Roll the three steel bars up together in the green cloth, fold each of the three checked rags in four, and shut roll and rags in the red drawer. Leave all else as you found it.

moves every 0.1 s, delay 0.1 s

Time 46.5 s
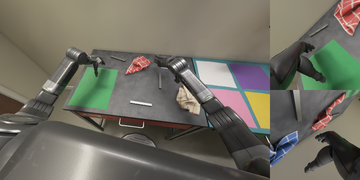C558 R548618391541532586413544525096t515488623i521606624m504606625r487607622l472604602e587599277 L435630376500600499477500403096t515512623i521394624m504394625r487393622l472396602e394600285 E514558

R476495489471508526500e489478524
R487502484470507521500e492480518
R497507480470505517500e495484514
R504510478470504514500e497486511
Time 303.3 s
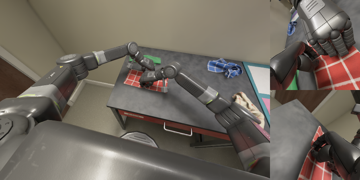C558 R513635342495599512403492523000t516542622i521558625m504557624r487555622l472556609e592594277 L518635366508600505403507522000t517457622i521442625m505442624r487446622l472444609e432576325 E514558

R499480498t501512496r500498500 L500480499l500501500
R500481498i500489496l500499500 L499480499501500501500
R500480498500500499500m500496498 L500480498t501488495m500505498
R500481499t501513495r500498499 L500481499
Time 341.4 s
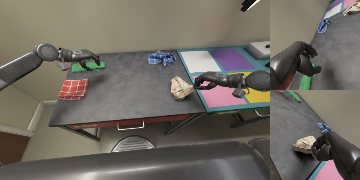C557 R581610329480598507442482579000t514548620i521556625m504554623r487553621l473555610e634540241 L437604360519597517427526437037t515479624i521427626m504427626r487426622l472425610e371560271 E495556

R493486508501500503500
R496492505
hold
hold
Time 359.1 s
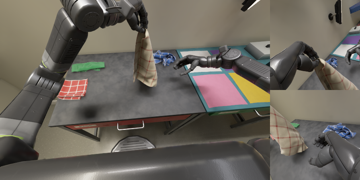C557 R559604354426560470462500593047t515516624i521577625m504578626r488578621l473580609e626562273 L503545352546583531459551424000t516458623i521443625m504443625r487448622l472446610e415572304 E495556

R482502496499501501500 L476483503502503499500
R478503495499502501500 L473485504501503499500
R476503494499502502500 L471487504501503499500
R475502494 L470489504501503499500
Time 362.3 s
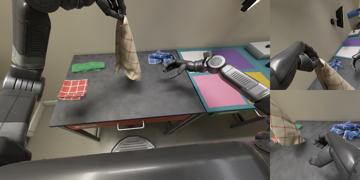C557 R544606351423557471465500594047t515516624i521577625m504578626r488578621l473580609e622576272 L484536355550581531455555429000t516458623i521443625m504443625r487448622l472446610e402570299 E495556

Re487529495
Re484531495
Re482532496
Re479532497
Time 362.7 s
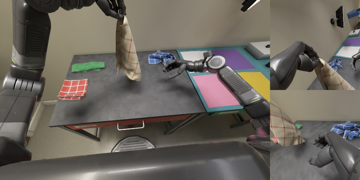C557 R544606351423557471465500594047t515516624i521577625m504578626r488578621l473580609e618587270 L484537355550581531455555429000t516458623i521443625m504443625r487448622l472446610e402570299 E495556

Re480527499
hold
hold
hold
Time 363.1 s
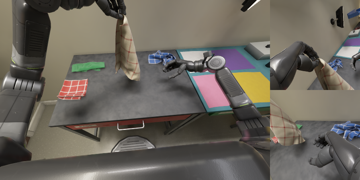C557 R544606351423557471465500594047t515516624i521577625m504578626r488578621l473580609e611597269 L484536355550581531455555429000t516458623i521443625m504443625r487448622l472446610e402570299 E495556

hold
hold
hold
hold
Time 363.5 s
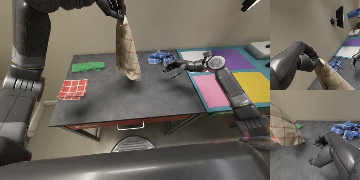C557 R544606351423557471465500594047t515516624i521577625m504578626r488578621l473580609e611597269 L484536355550581531455555429000t516458623i521443625m504443625r487448622l472446610e402570299 E495556

hold
hold
L498499499500498500500
L498499500500495500500
L497499500500491499500
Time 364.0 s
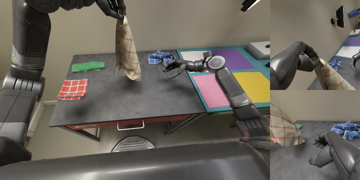C557 R544606351423557471465500594047t515516624i521577625m504578626r488578621l473580609e611597269 L484537356550581531456555428000t516458623i521443625m504443625r487448622l472446610e402570299 E495556

L496499500500489499500
L495499501500488498500
L495500501499487499500
L496500501499487499500
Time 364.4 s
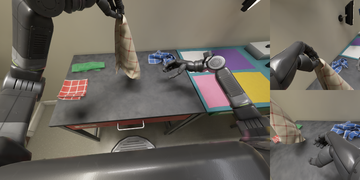C557 R544606351423557471465500594047t515516624i521577625m504578626r488578621l473580609e611597269 L482537357546580538468555423000t516458623i521443625m504443625r487448622l472446610e402570299 E495556

L496500501499487499500
L495499502500488499500
L495500502500488499500
L495500501500487499500
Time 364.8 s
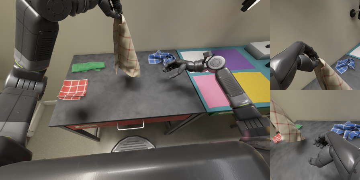C557 R544606351423557471465500594047t515516624i521577625m504578626r488578621l473580609e611597269 L481537358540580544482554418000t516458623i521443625m504443625r487448622l472446610e404569301 E495556

L496500501499487498500
L496499501499487499500
L495499502499488499500
L495499502499488499500
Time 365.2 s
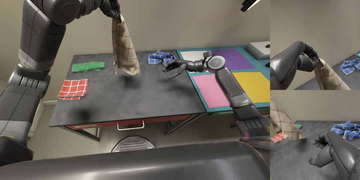C557 R544606351423557471465500594047t515516624i521577625m504578626r488578621l473580609e611597269 L479537359534580549496554416000t516458623i521443625m504443625r487448622l472446610e406568302 E495556

L495500502499487499500
L496500501500487499500l500501500
L495500501500487499500
L496500501500487499500
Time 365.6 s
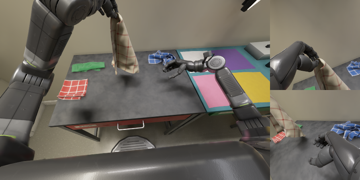C557 R544606351423557471465500594047t515516624i521577625m504578626r488578621l473580609e611597269 L478538361527580554511553416000t515458623i521443625m504443625r487448622l472446610e409566304 E495556

L495499502499487499500
L496500502499488499500e508492505
L495499502499488498500
L495500502500487499500i499507498
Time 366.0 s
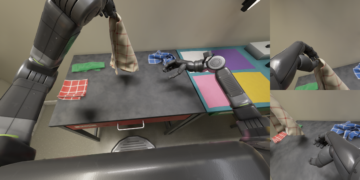C557 R543606351423557471465500594047t515516624i521577625m504578626r488579621l473580609e611597269 L476538362519580557525552418000t515458623i521443625m504443625r487448622l472447610e413564306 E495556

L496500502499487499500
L497500502499487499500m500504498
L496499502499487499500t501492497
L496499502500487499500
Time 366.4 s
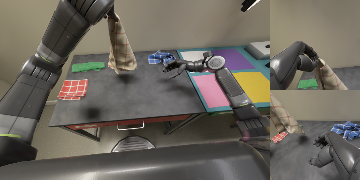C557 R543607351423557471465500594047t515516624i521577625m504578626r488578621l473580609e611597269 L474538363511581558540550423000t515458623i521443625m504443625r487448622l472447610e417562308 E495556

L496500502500487499500e505484504
L497499502500488499500e494464503
L496499502499488499500e482442499
L494499502499488498500e485436496
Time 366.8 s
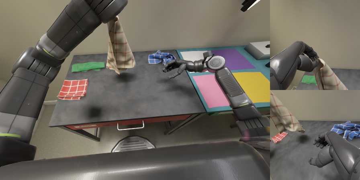C557 R543606351423557471465500594047t515516624i521577625m504578626r488578621l473580609e611596269 L473538364502581559552550431000t514458623i521443625m504443625r487448622l472447610e419555309 E495556

Re500499500 L494499502499487498500e492441494
L495501502499488499500e500451494
L496500502499490499500e506461495
L497499501499492499500e505470495
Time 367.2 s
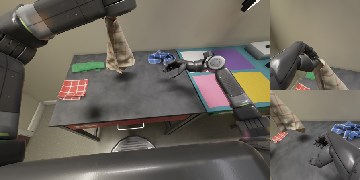C557 R543607351423557471465500594047t515516624i521577625m504578626r488578621l473580609e611597269 L471539366493581558563548440000t514458623i521443625m504443625r487448622l472447610e415534308 E495556

L497499501499494499500
Le505491499
hold
hold
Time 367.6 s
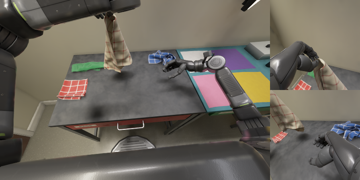C557 R543606351423557471465500594047t515516624i521577625m504578626r488578621l473580609e611596269 L470539366490582557568547444000t514458623i521443625m504443625r487448622l472447610e417526306 E495556

hold
hold
hold
hold
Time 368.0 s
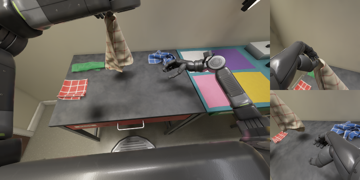C557 R543606351423557471465500594047t515516624i521577625m504578626r488578621l473580609e611596269 L471539366490582557568547444000t514458623i521443625m504443625r487448622l472447610e417525306 E495556

hold
hold
hold
hold
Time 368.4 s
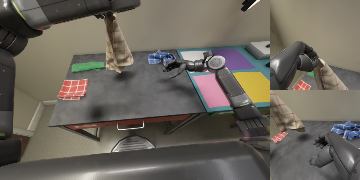C557 R543606351423557471465500594047t515516624i521577625m504578626r488578621l473580609e611596269 L471539366490582557568547444000t514458623i521443625m504443625r487448622l472447610e417525306 E495556

hold
hold
hold
hold
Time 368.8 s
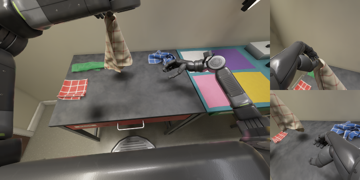C557 R543606351423557471465500594047t515516624i521577625m504578626r488578621l473580609e611596269 L471539366490582557568547444000t514458623i521443625m504443625r487448622l472447610e417525306 E495556

hold
hold
hold
hold
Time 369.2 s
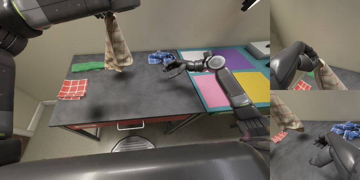C557 R543606351423557471465500594047t515516624i521577625m504578626r488578621l473580609e611596269 L471539366490582557568547444000t514458623i521443625m504443625r487448622l472447610e417525306 E495556

hold
hold
hold
hold
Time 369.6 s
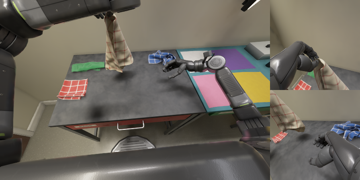C557 R543606351423557471465500594047t515516624i521577625m504578626r488578621l473580609e611596269 L471539366490582557568547444000t514458623i521443625m504443625r487448622l472447610e417525306 E495556

hold
hold
hold
hold
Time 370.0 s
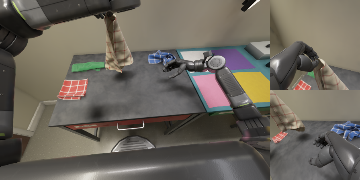C557 R543606351423557471465500594047t515516624i521577625m504578626r488578621l473580609e611596269 L471539366490582557568547444000t514458623i521443625m504443625r487448622l472447610e417525306 E495556

hold
hold
hold
hold
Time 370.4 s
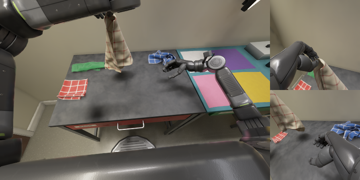C557 R543606351423557471465500594047t515516624i521577625m504578626r488578621l473580609e611596269 L471539366490582557568547444000t514458623i521443625m504443625r487448622l472447610e417525306 E495556

hold
hold
hold
hold
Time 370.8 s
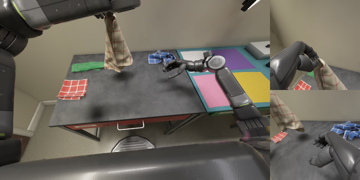C557 R543606351423557471465500594047t515516624i521577625m504578626r488578621l473580609e611596269 L471539366490582557568547444000t514458623i521443625m504443625r487448622l472447610e417525306 E495556

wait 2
R492498497500503500500t500499500i500502500m500502500r500501500l500501500
R483496495500506500500t500497500i500503500m500503500r500502500l500503500
R472495491500509500500
R465494490501511499500
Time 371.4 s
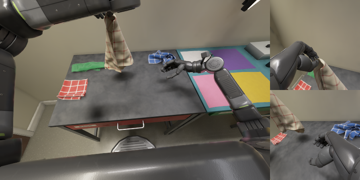C557 R540606350422557475469500595050t515514624i521579625m504580626r488580621l473582609e611597268 L470539366490582557568547444000t514458623i521443625m504443625r487448622l472447610e417525306 E495556

R461494489500513500500
R460493490500513500500e492510496
R461492491500513500500
R460492493501513500500
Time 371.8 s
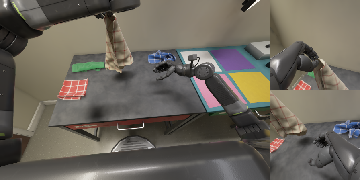C557 R526604347419558487485500599052t515513624i521580625m504581626r488580621l473583609e610599266 L470539366490582557568547444000t514458623i521443625m504443625r487448622l472447610e417525306 E495556

R460493494501514500500
R460493495500514500500
R460492496500514500500
R460492496500514500500
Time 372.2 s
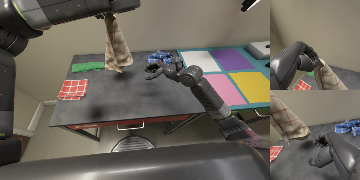C557 R511602346418558502502500600052t515513624i521580625m504581626r488580621l473583609e601607268 L471539366490582557568547444000t514458623i521443625m504443625r487448622l472447610e417526306 E495556

R460492497501515500500
R461493497501515500500
R462493497500514500500
R466493498500513500500
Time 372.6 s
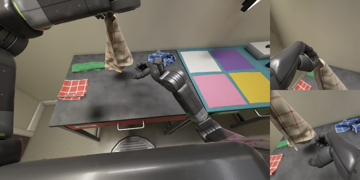C557 R497599345420557518521500598053t515513624i521580625m504581626r488580621l473583609e582617270 L471539366490582557568547444000t514458623i521443625m504443625r487448622l472447610e417525306 E495556

R473494498500510500500
R481496499500508499500
R490497499
R496498499
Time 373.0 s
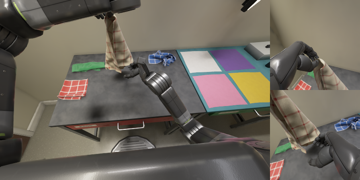C557 R488598345423558527534500594053t515513624i521580625m504581626r488580621l473583609e566622272 L471539366490582557568547444000t514458623i521443625m504443625r487448622l472447610e418525306 E495556

hold
hold
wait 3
R501500499
hold
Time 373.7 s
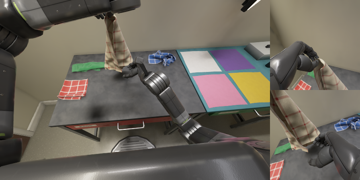C557 R487597345423558528534500594053t515513624i521580625m504581626r488580621l473583609e564622272 L471539366490582557568547444000t514458623i521443625m504443625r487448622l472447610e417525306 E495556

hold
hold
hold
hold
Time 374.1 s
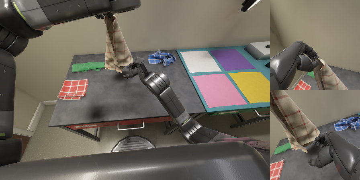C557 R487598345423558528534500594053t515513624i521580625m504581626r488580621l473583609e564622272 L471539366490582557568547444000t514458623i521443625m504443625r487448622l472447610e417525306 E495556

hold
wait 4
R495499501e501498505
R490500503e501496510
R485501507e500493516
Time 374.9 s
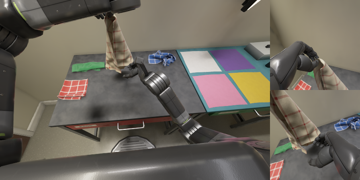C557 R487598346423558528534500594053t515513624i521580625m504581626r488580621l473583609e564622273 L471539366490582557568547444000t514458623i521443625m504443625r487448622l472447610e417525307 E495556

R482502510e500492519
R479502511e498490521
R479503511e494492518
R483502508e494494513
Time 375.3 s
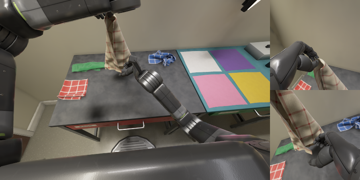C557 R480599349423558528534500594053t515513624i521580625m504581626r488580621l473583609e564618279 L471539366490582557568547444000t514458623i521443625m504443625r487448622l472447610e417525306 E495556

R488501505e497495510
hold
hold
hold
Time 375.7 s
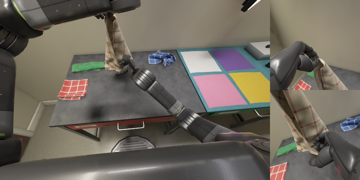C557 R475600352423558528534500594053t515513624i521580625m504581626r488580621l473583609e562616283 L471539366490582557568547444000t514458623i521443625m504443625r487448622l472447610e417525306 E495556

R500499499
hold
hold
hold
hold
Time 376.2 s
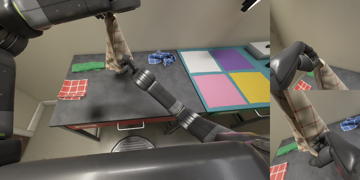C557 R475600352423558528534500594052t515513624i521580625m504581626r488580621l473583609e562616284 L471539366490582557568547444000t514458623i521443625m504443625r487448622l472447610e417525306 E495556

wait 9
Rt500502500m500499500l500499500
Rt500506500i500495500m500495500r500495500l500495500
hold
Rt500505500i500495500m500495500r500495500l500495500
Rt500504500i500495500m500494500r500495500l500495500
Rt500504500i500495500r500495500l500495500
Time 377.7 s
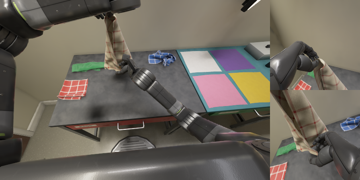C557 R475600352423558528534500594041t515519625i521575625m504575626r488575621l472577609e562616284 L471539366490582557568547444000t514458623i521443625m504443625r487448622l472447610e417525306 E495556

Rt500504500i500495500m500494500r500495500l500495500
Rt500504500i500495500m500494500r500495500l500495500
Rt500505500i500495500m500494500r500495500l500495500
Rt500505500i500495500m500494500r500496500l500495500
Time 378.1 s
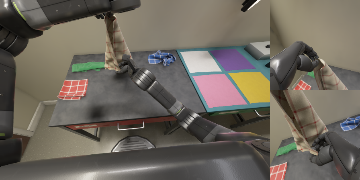C557 R475600352423558528534500594030t515523625i521568625m504568626r488569621l472571609e562616284 L471539366490582557568547444000t514458623i521443625m504443625r487448622l472447610e417525306 E495556

Rt500505500i500495500m500494500r500496500l500495500
Rt500505500i500495500m500494500r500496500l500495500
Rt500505500i500495500m500494500r500496500l500495500
Rt500505500i500495500m500494500r500496500l500495500
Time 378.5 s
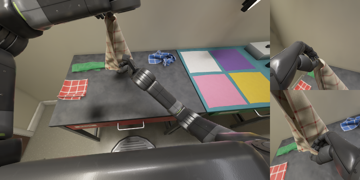C557 R475600352423558528534500594017t515529625i521562625m504560626r488564621l472565609e562616284 L471539366490582557568547444000t514458623i521443625m504443625r487448622l472447610e417525306 E495556

Rt500505500i500495500m500494500r500495500l500495500
Rt500505500i500495500m500494500l500495500
Rt500505500i500495500m500495500r500495500l500495500
Rt500506500i500495500m500495500r500495500l500495500
